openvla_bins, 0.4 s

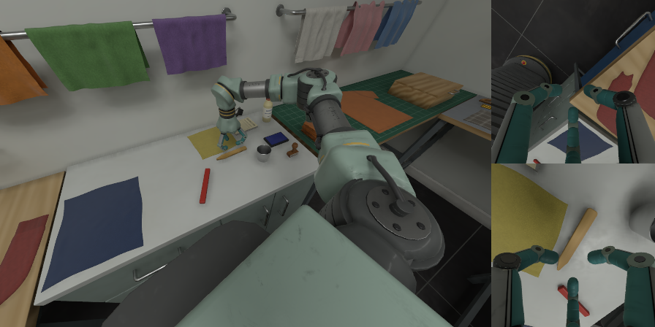R -68 -84 724, 0 66 75, 49 65 -57, 48, tips 0 -32 132, 28 16 133, -28 16 133. L -596 418 134, 0 65 76, -98 16 -13, 39, tips 0 27 147, 24 -14 147, -24 -14 147. Base. Head -40 49. Camera 974, 0 -66 -75

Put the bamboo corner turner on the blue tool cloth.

129 128 130 128 126 125 87 128 128 128 128 128 128 128 128 128 128 124 129 127 134 134 71 128 128 128 128 128 128 128 128 128 128 128 128 128 128
